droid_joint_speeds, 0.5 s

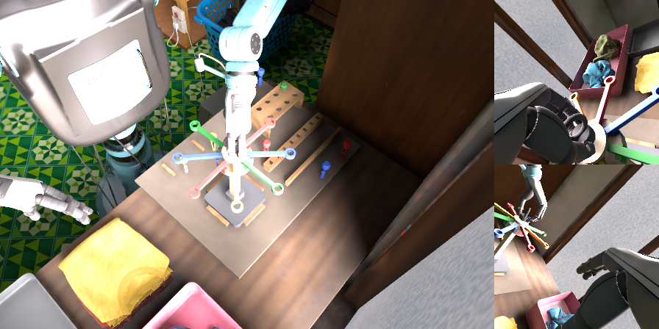R joints 58 86 -32 124 101 -50 -3, 446 -283 353, 26 22 -94, 72 61 34, 96, tips 15 -12 123, 21 106 124, 4 106 125. L joints 114 41 -101 109 81 -50 38, 512 81 284, 1 -8 -100, -79 61 -6, 21, tips 16 -26 124, 21 -64 125, 3 -60 124. Torso joints 318. Base. Camera 879 -238 991, -37 37 -85, 68 73 2

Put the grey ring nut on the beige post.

[0.00, 0.01, 0.00, 0.00, 0.01, 0.01, 0.00, 0.00, 0.000, 0.000, 0.000, 0.000, 0.000, 0.000, 0.000, 0.000, 0.000, -0.03, 0.03, 0.08, -0.10, 0.27, 0.00, -0.20, 0.94, -0.002, 0.010, 0.006, 0.000, -0.006, 0.004, 0.000, -0.004, 0.003, 0.000, 0.000, 0.000, 0.000]
